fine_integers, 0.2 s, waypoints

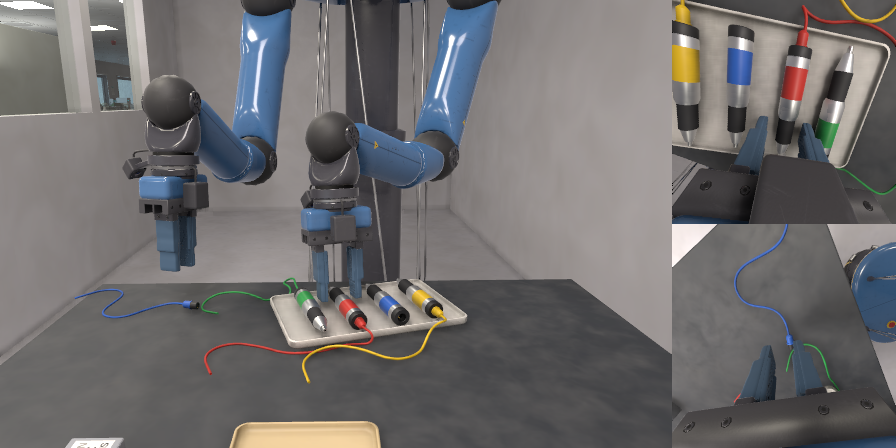R 543 -259 935, 9 -1 -100, -97 24 -9, 24. L 518 -26 886, 13 5 -99, 38 -93 0, 40. Camera 1213 42 1158, -97 -10 -24, -10 99 -1
54338,-25943,93527,-18895,24240,-982,2411,51845,-2641,88557,-30526,-6006,-2144,3986

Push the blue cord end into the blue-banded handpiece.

54137,-25984,90411,-19561,24590,-86,2411,51195,-1006,90561,-30490,-6140,-2131,3986
